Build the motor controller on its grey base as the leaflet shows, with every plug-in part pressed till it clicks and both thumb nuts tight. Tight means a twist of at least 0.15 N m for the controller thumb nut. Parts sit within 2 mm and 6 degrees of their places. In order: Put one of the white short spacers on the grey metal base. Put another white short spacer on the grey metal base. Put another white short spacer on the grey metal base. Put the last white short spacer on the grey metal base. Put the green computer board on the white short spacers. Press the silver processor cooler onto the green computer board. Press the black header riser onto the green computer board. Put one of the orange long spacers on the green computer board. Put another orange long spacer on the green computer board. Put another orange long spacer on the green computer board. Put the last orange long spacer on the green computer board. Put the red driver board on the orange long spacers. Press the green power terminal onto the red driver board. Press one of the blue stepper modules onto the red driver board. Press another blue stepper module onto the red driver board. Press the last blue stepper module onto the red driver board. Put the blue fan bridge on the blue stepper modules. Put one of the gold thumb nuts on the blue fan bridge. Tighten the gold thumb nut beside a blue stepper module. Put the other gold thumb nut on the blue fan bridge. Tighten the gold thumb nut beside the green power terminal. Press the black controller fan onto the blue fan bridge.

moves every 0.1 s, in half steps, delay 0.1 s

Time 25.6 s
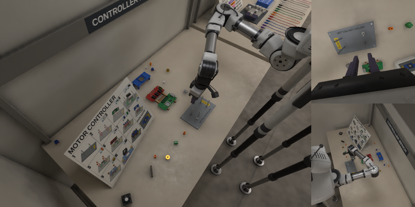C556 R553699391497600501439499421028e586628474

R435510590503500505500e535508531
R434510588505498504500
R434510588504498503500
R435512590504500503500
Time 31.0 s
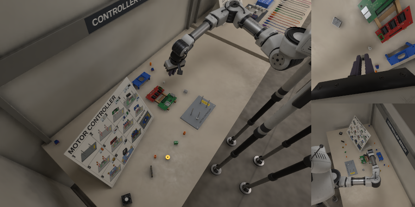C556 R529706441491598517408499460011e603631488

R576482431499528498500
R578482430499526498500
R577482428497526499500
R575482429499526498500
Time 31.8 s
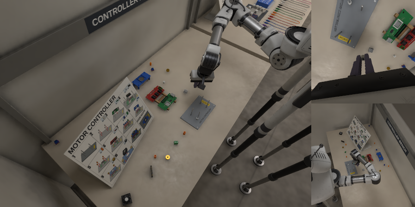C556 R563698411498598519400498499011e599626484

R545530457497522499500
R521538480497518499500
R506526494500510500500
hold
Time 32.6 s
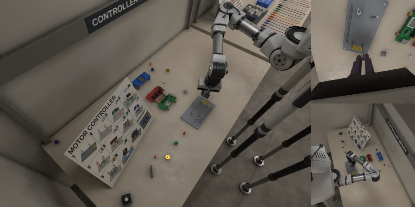C556 R571705404501598518401499515011e593630480

R501514502e501516502
R499514503
R498512501
R500512500
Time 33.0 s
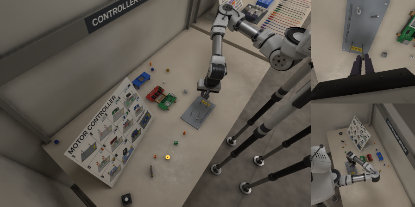C556 R571707404501598518401499515011e593632480

R500518500
R500538500
R500560500
R500568500
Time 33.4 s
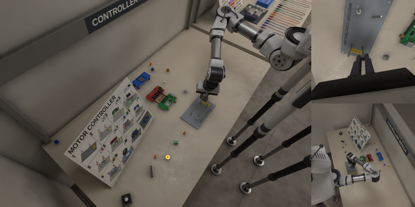C556 R571712404501598518401499515011e592634480

R500564500
R500548500498500501500
R500530500
R500516500
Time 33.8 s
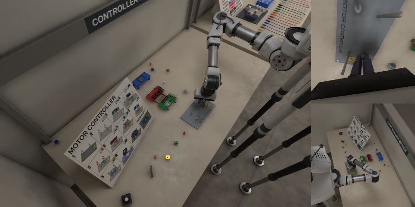C556 R571726404501598518401499515011e590641479

R500506500
R500504500
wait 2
R500504500499500498510
R500504500500500500508
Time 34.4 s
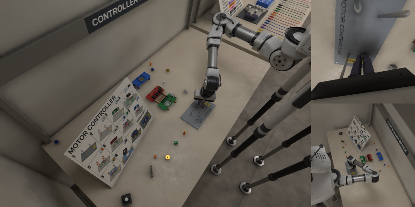C556 R571727404501598518401498515011e590642479

hold
hold
R500500500
hold
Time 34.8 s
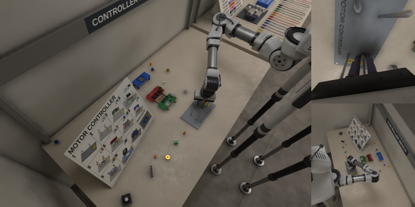C556 R571728404501598518401498515019e590643478

hold
hold
R500472500
R501440502
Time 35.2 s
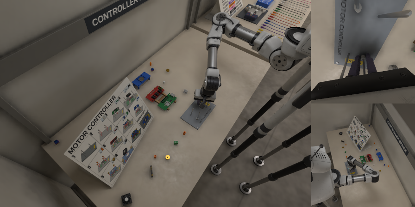C556 R571727404501598518401499515019e590643479

R499414503
R500402500e514452508
R500414500
R500438500
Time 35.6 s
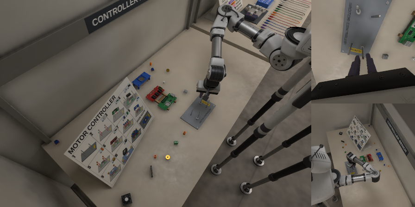C556 R571708404501598518401498515019e593633480

R500468500
R500490500
hold
hold
B501501500
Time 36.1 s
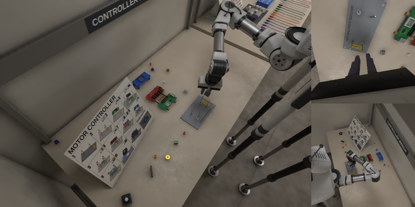C556 R571702404501598518401498515019e594629481

B502506500
B504514500
B506522500
B507528500
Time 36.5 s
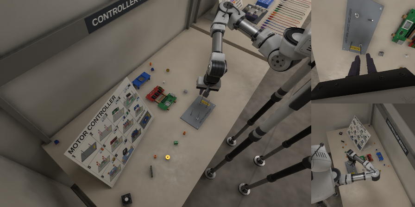C556 R568702402501598518401498515019e591629479

B508533500
B509536500
B510538501
B510539501
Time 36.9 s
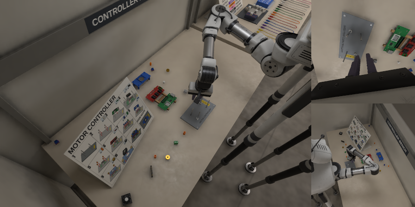C556 R556702393501598518401498515019e580629471

B510538500
B509536500
B508532500
B507527500
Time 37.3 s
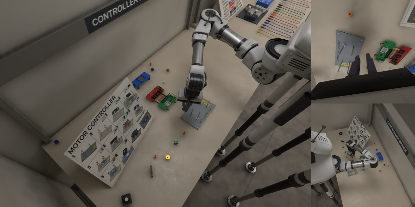C556 R542702382501598518401499515019e566629460

B505521500
B504514500
B502507500
hold
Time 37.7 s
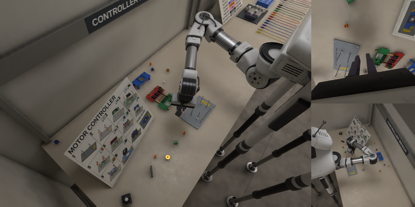C556 R535702377501598518401499515019e558629454

hold
hold
hold
R482502521500484500509
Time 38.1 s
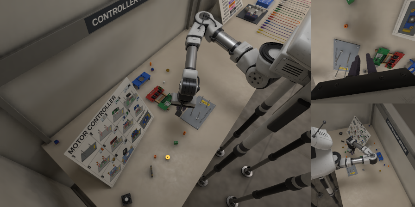C556 R536702377501598518401499515019e558629454

R462504543500470500500
R444506565500464500500
R432506576500464500500
R428506580500464500500
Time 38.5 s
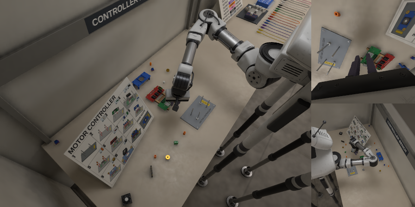C556 R526703387498598518400499493026e564628458

R425506580500462500500
R419506574501462502500
R417508568501462502500
R412508564503462501500
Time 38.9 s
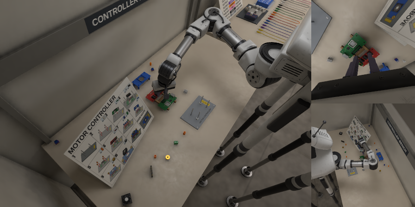C556 R509704404493598516406499466028e571628462

R409508559501462502500
R404506550500462500500
R400506543500462500500e464520481
R397508536501462502500e457526476
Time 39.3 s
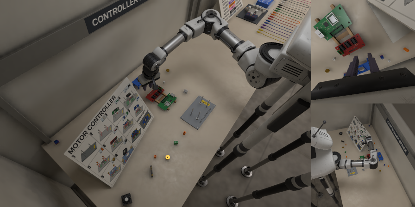C556 R488706416489598514419500441028e568630461

R395508530501462502500
R393508524501462502500
R392510520501464502500
R395522516501464502500
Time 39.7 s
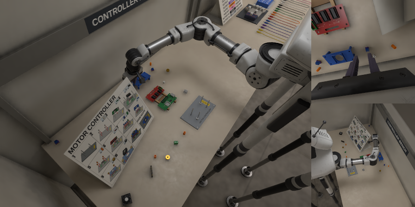C556 R465707422485598511439500421028e558635454

R404534512499462503500
R435544506501466502500
R466544500501474502500
R487528498501486502500
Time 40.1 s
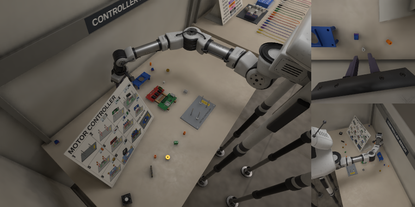C556 R448715425483598507461500408028e546642443

hold
R498502496
hold
hold
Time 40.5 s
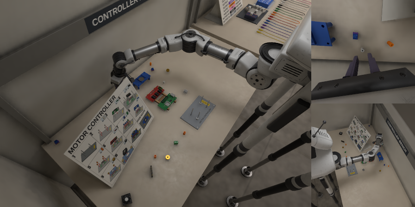C556 R447717425482598507465500406028e545645442

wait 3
R502498499
R501498497
hold
hold
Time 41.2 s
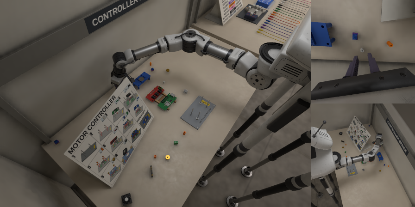C556 R447717424482598507465500406028e545644442

hold
R501526502
R502552504
R501554502
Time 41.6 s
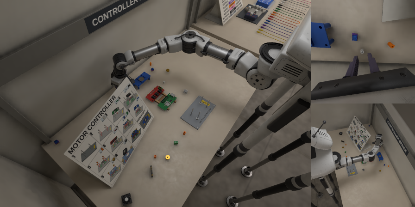C556 R447721425482598507465500406028e545646442

R501540502
R500522500
hold
hold
